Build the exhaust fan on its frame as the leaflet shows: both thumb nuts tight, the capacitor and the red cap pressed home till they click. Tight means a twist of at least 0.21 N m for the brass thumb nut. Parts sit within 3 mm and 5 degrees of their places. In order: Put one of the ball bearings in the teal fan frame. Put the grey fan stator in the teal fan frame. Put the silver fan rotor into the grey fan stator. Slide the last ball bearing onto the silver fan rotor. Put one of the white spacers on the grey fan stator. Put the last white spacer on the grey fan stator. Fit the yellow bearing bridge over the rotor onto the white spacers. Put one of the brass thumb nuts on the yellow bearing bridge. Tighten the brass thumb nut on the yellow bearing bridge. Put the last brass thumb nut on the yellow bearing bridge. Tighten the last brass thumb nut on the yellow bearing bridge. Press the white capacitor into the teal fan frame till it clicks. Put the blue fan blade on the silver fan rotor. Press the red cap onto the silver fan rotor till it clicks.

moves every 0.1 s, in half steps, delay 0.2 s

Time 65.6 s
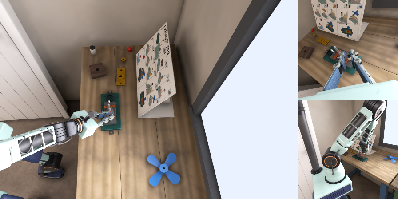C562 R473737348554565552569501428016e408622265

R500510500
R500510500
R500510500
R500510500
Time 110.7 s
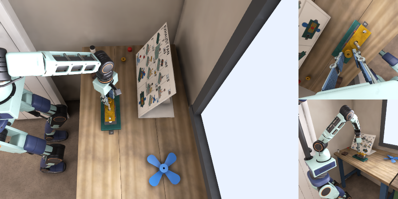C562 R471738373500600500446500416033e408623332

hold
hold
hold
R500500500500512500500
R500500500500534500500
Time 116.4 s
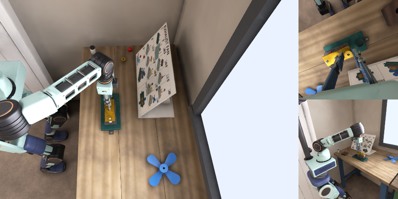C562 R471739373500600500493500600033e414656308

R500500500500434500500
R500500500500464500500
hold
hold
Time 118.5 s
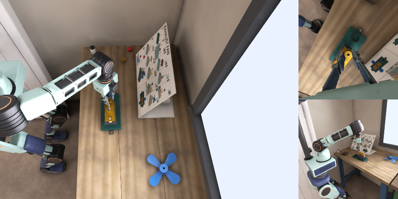C562 R471739373500600500563500578025e413650310

R500500498498606500500
R500500498498606500500
R500500498500604500500
R500500498500604500500e494470520
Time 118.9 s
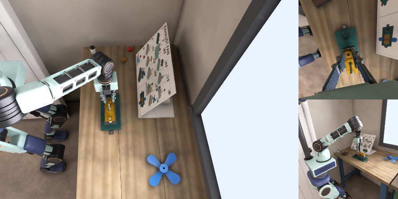C562 R471739373500600500600500508025e412643313

R500500498498606500500
R500500498498604500500
R498500498498604500500
R498500498500604500500
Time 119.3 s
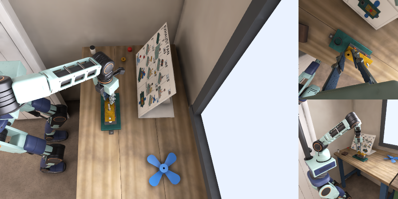C562 R472739373500600500568500427025e410634320

R498500498500606500500e494472528
R498500498498606500500
R498500498498606502500
R498500500498604502500
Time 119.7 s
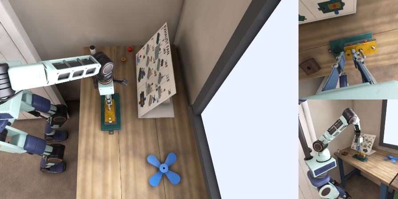C562 R472739373500600500505500400025e409629325

R498500500498604500500
R498500500498604500500
R498500500500604500500e496480531
R498500500500604500500
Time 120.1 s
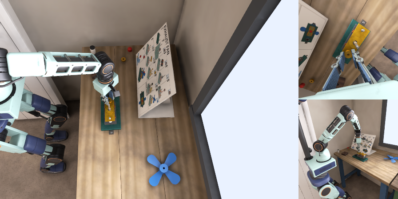C562 R472739373500600500431500427025e408623333

R498500500498606500500
R500500500498604500500
R500500500500604500500
R500500500500602500500
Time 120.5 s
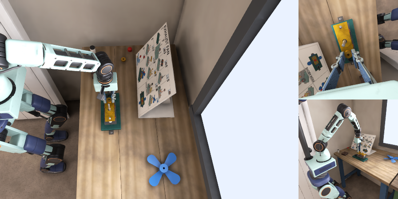C562 R471739373500600500400500509025e407617343

R500500500500594500500
R500500500500576500500
R500500500500548500500
R500500500498522500500
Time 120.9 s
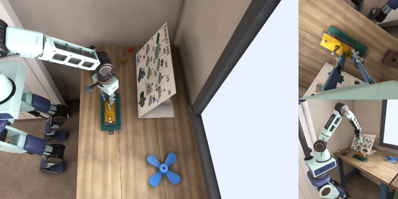C562 R471739373500600500432500573025e406614350

hold
hold
R500500500500498500508
hold
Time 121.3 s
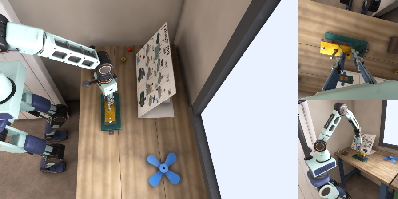C562 R471739373500600499444501583025e406614351

hold
hold
R500500500500496500500
R500500500500476500500
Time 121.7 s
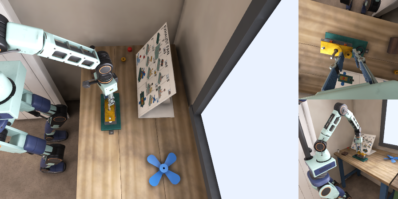C562 R471739373500600499444501583033e406614351

R500500500500452500500
R500500500500424500500e503512467
R500500500500404502500
R502500498500396502500
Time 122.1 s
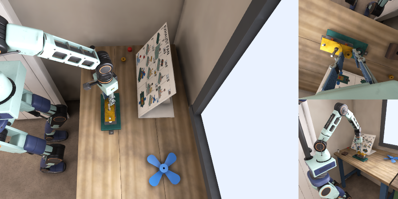C562 R471739373500600499424501565033e407615347

R502500500502398500500
R500500500502396500500
R498500500500394500500
R500500500500394500500
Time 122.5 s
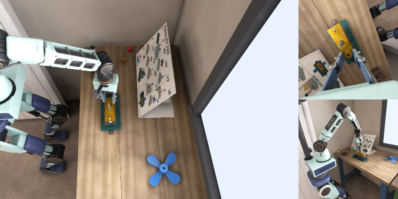C562 R472739373500600500400500503033e408618341

R500502500500394500500
R500502500500396500500
R500500500500394500500e506530460
R500500500500396500500
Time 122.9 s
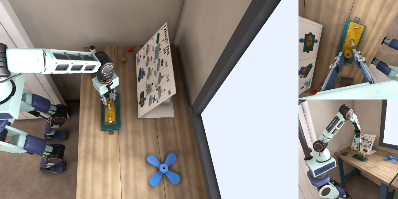C562 R471739372500600500429500430033e408622333

R500500500500394500500
R500500500500396500500
R500500500500396500500
R500502500500394500500
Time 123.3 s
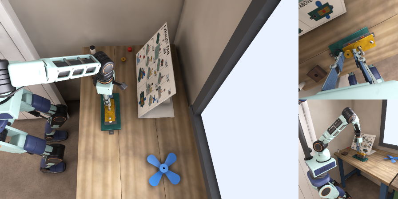C562 R471739373500600500501500400033e409629325

R500502500500394500500e508538468
R500500500500394500500
R500500500500396502500
R500500500500396500500
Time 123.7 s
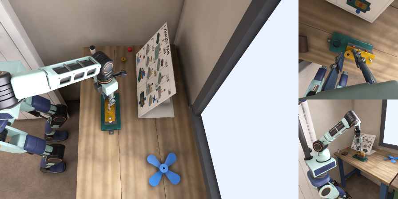C562 R471739373500600500573499431033e411636319

R500502500500394500500e505536476
R498500500500394500500
R500500500500394500500
R500500500500394500500
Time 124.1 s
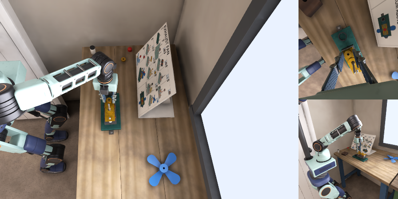C562 R471739373500600500600500504033e412643313

R500502500498396500500e507534486
R500500500498394500500
R500500500500394500500
R500500500500396500500
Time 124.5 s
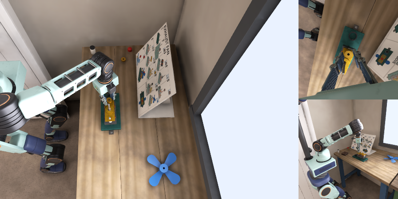C562 R471739373500600500567500574033e413650310

R500502500500396500500e506530491
R500502500500396500500
R502500500500398500500
R500500500498418500500e505522497
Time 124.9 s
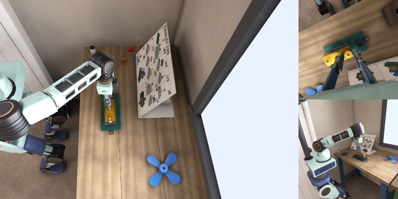C562 R471739373500600500493500600033e414656307

R500500500498438500500
R500500500500466500500
R500500500500490500500
hold
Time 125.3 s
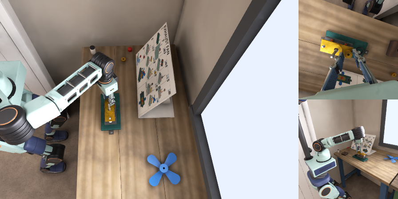C562 R471739373500600500434500575033e415661306

hold
R498500500500500500490
hold
hold
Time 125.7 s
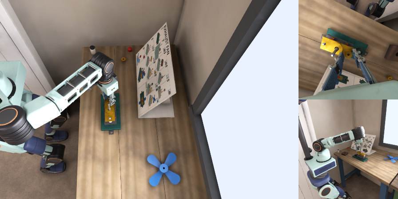C562 R471739373500600500431500572033e415661306

hold
R500500500500504500500
R500500500500526500500
R500500500500550500500
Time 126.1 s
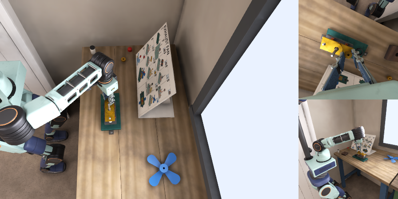C562 R471739373500600500431500572026e415661306

R502500502500574500500
R502500500500596500500e497482505
R502500500500602500500
R502500500500604500500
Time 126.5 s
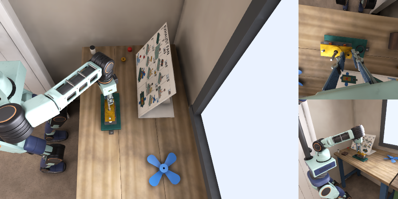C562 R471739373500600500461500592025e414658307

R502500500500606498500e496472509
R502500500500606498500
R502500498500606500500
R502500498500606500500e495472513
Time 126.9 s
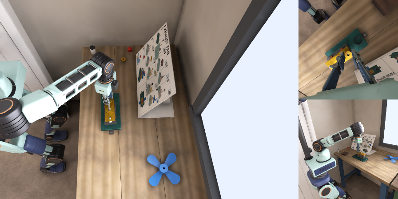C562 R471739373500600500537500593025e414653309

R502500498498604500500
R502500498498604500500
R500500498498606498500e493468516
R499500496500606498500
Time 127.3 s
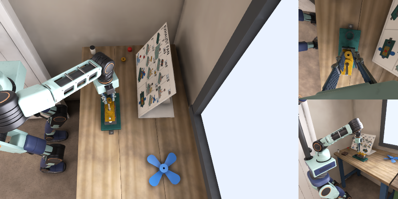C562 R471739373499600500593500538025e413647312

R499500496500606500500
R500500498498606500500
R500500498498604500500
R498500498498604500500e495468524
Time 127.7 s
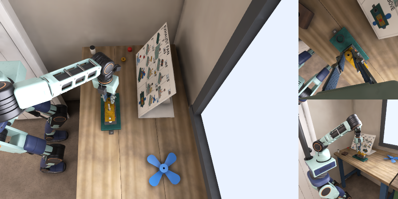C562 R471739373500600501591500459025e411640316

R498500498498604500500
R498500498500604500500
R498500498500604500500
R498498498498606502500
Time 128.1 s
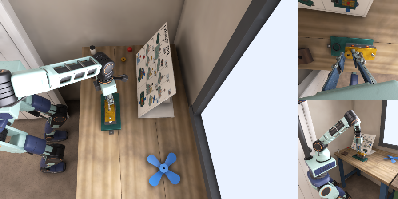C562 R472739373500600500534500406025e410632322

R498498498498604502500
R498498500498606500500
R498498500498604500500e495476534
R498498500500606500500
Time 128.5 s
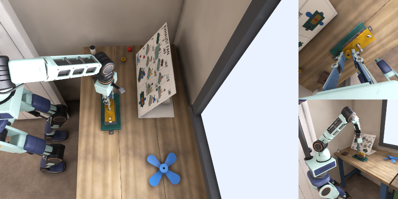C562 R472739373500600500448500415025e409624331

R498498500500604500500
R498498500498606500500
R498498500498606500500
R500498500500604500500
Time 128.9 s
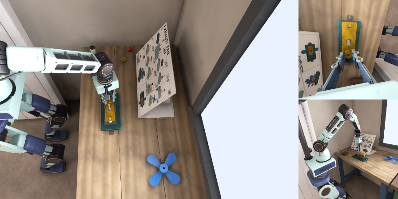C562 R472739372500600500405500468025e408620337

R500498502500606500500
R500498502500602500500
R500498502500584500500e499492523
R500498500500560500500
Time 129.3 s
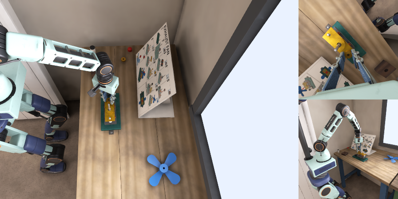C562 R471739373500600500417500556025e407615347

R500498500500534500500
hold
hold
hold
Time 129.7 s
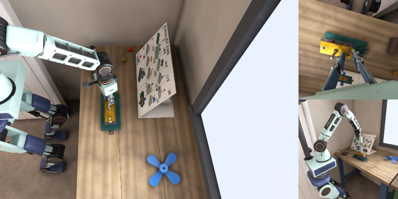C562 R471739373500600500443500582025e407615349

hold
hold
R502496500
hold
hold
R502496500500500500508
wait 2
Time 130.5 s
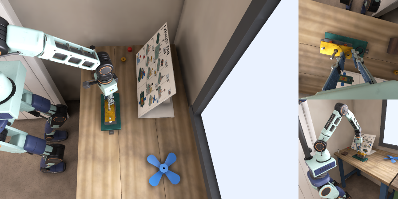C562 R471739373500600500444500583025e407615349

hold
R498502500500488500500
R498502500500464500500
R500500500500436500500
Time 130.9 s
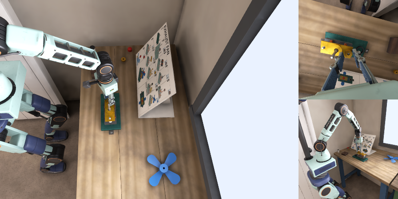C562 R472739373500600500444500583033e407615349

R500500500500412500500
R500500498500402500500
R500500500500398500500
R500500500500394500500
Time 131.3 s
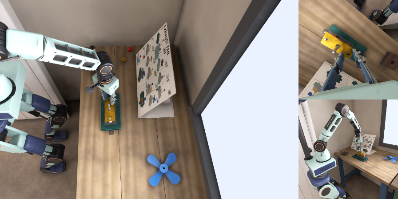C562 R472739373500600500413500549033e407616345

R500500500500392500500e505522458
R498502500500396500500
R500502500500398500500
R500500500500394500500
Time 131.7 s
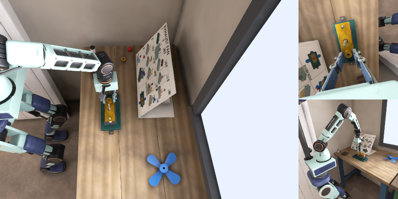C562 R471739373500600500404500472033e408620337

R500500500500394500500
R500500500500394500500e506532460
R500500500500394500500
R500500500500396502500
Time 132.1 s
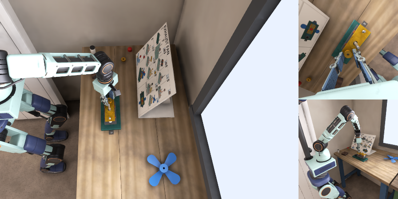C562 R471739372500600500452500412033e409625330

R500500500500396502500
R500502500500396500500
R500502500500394500500
R500500500500394500500e506536470
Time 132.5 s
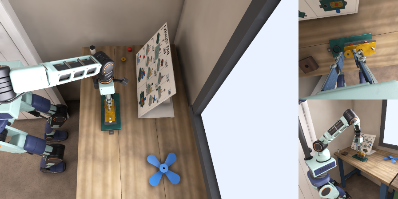C562 R471739373500600500530500405033e410632322

R500500500500394500500
R500502500500396500500
R500500500500396500500
R500500500500398500500e504534479
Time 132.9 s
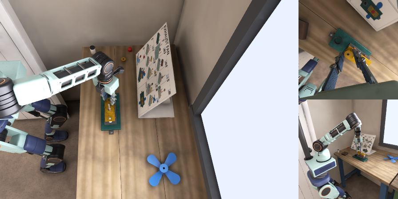C562 R471739373500600500594500466033e412641315

R498500500500396500500
R500500500500396500500
R500500500500396500500
R500502500500394500500e507534486
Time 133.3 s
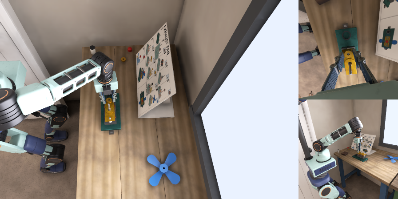C562 R471739373500600500594500533033e412646312

R500502500498394500500
R500500500498394500500
R500500500500394500500e507532492
R500500500500396502500
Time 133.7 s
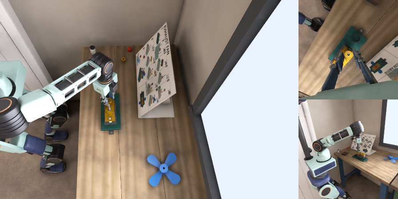C562 R471739373500600500542500591033e413653309

R502500500500396500500
R500500502500406500500e505522495
R498500500500422500500
R500500498500450500500
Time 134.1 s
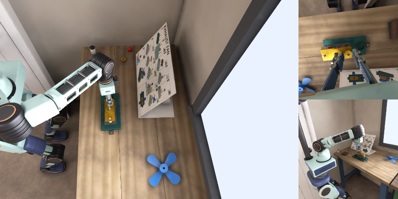C562 R471739373500600500464500593033e414658307

R500500500500478500500
hold
hold
hold
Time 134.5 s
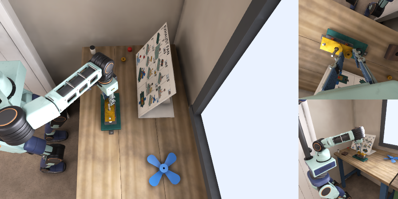C562 R471739373500600500431500572033e414661306

hold
hold
R500502500
hold
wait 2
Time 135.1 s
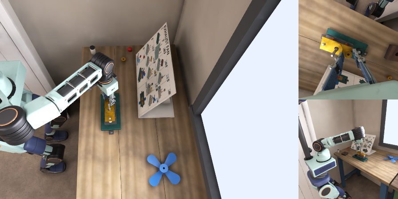C562 R471739373500600500431500572033e415661306

R500500500500500500490
hold
hold
hold
R500500500500514500500
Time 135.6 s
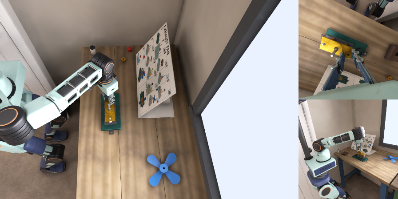C562 R471739373500600500431500572026e415661306

R500500500500536500500
R500500500500562500500e499490504
R500500500498588500500
R500500500500602500500e497478507
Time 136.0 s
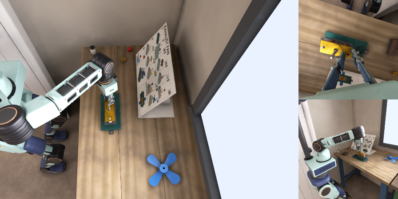C562 R471739373500600500446500584025e414660306

R500500498500602500500
R500500498500604500500
R500500498500608500500e496474509
R500500498500606500500
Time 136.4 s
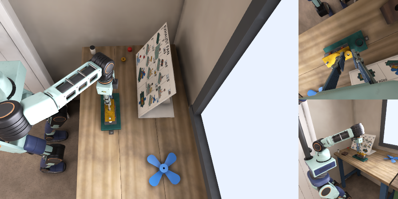C562 R471739373500600500518500598025e414656308

R500500498498604500500
R500500498498604500500e497472515
R500500498500604500500
R500500498500606500500
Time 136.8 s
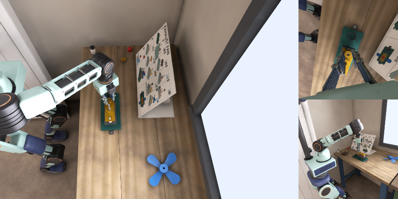C562 R471739373500600500584500555025e413649310

R500500498498604500500e495470517
R500500498498604500500
R500500498500606500500
R500500498500608500500
